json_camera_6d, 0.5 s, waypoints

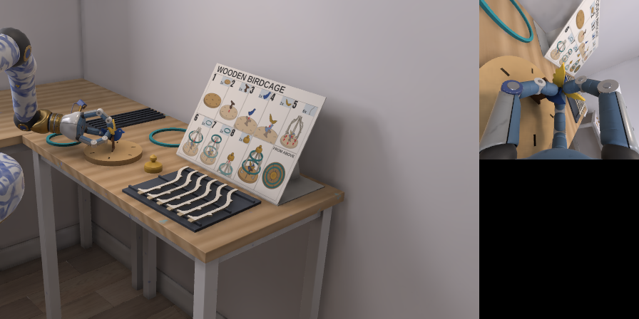R -371 -79 1713, 99 16 4, 6 -12 -99, 8, tips 0 -11 130, 14 7 132, -8 6 130. Base. Camera 1478, 6 -92 -38
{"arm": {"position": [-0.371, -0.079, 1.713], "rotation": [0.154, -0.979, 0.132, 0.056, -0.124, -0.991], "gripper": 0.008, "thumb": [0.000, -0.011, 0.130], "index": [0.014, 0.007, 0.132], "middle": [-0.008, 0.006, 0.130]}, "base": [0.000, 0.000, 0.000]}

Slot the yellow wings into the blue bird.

{"arm": {"position": [-0.372, -0.073, 1.715], "rotation": [0.331, -0.931, 0.156, 0.169, -0.104, -0.980], "gripper": 0.000, "thumb": [0.000, -0.008, 0.127], "index": [0.004, 0.002, 0.126], "middle": [-0.007, 0.000, 0.127]}, "base": [0.000, 0.000, 0.000]}
